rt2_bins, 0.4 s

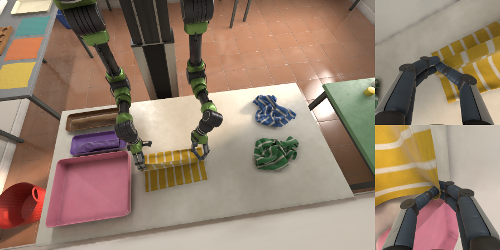R 577 -127 132, 79 13 -60, 61 -5 79, 0, tips 0 -4 145, 12 5 147, -12 5 148. L 570 178 133, 69 -4 -73, -37 -87 -31, 0, tips 0 5 143, 12 -5 145, -12 -8 146. Base. Camera 822 88 1057, -44 5 -90, 14 99 -1

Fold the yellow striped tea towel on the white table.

0 151 128 105 126 145 128 254 128 128 128 128 128 128 128 128 128 152 128 104 118 152 132 255 128 128 128 128 128 128 128 128 128 128 128 128
